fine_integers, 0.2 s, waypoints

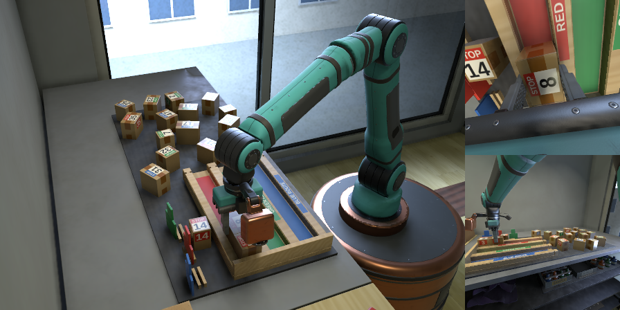R 622 491 73, 0 0 -100, -94 -33 0, 49. Camera 676 1324 852, -4 -83 -56, -100 5 0
62209,49136,7348,25596,-18169,69,4942

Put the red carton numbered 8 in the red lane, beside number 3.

62200,49151,7293,25665,-18052,83,6643
